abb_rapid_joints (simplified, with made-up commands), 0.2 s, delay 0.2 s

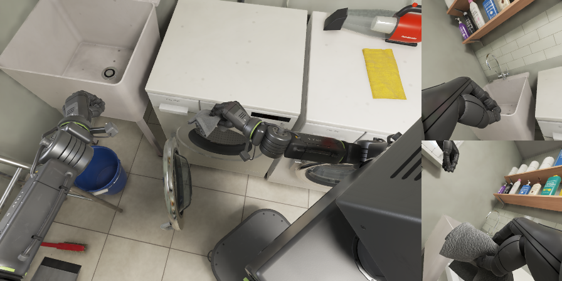R joints 2 30 -39 127 -36 -43 68, 483 -78 906, 69 27 -68, 70 1 71, 11, tips 18 23 105, 19 47 107, 8 46 107, -10 38 102, -23 40 92. L joints 108 58 -114 107 44 -24 79, 614 177 1051, 34 -39 -85, -90 12 -42, 0, tips 12 -35 105, 18 -43 105, 3 -41 105, -10 -42 102, -23 -44 92. Torso joints 709. Camera 170 156 1579, 35 -23 -91, -61 -79 -3
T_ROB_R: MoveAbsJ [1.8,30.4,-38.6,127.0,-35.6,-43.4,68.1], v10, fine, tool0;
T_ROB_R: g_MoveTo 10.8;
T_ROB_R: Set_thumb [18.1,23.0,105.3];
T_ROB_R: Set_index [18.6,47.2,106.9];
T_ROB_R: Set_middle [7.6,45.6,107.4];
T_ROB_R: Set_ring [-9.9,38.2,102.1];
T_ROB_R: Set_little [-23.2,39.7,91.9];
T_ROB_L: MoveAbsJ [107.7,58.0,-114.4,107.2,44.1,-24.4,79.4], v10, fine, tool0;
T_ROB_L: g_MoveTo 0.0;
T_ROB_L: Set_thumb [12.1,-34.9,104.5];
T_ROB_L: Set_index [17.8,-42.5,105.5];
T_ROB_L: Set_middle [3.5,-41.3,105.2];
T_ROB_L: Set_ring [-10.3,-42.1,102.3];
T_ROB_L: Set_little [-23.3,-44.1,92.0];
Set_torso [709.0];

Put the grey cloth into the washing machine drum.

T_ROB_R: MoveAbsJ [1.6,30.4,-38.4,126.9,-35.9,-43.0,68.3], v100, fine, tool0;
T_ROB_R: g_MoveTo 0.0;
T_ROB_R: Set_thumb [16.7,59.8,89.1];
T_ROB_R: Set_index [15.6,24.1,96.9];
T_ROB_R: Set_middle [4.1,32.0,99.9];
T_ROB_R: Set_ring [-9.3,35.0,100.5];
T_ROB_L: MoveAbsJ [108.6,57.8,-115.6,107.3,43.3,-24.1,80.7], v100, fine, tool0;
T_ROB_L: g_MoveTo 0.2;
T_ROB_L: Set_thumb [13.0,-39.5,103.2];
T_ROB_L: Set_index [17.4,-39.2,104.3];
T_ROB_L: Set_middle [3.6,-40.2,104.5];
T_ROB_L: Set_ring [-10.4,-42.0,102.3];
T_ROB_L: Set_little [-23.2,-44.1,92.0];
Set_torso [685.3];
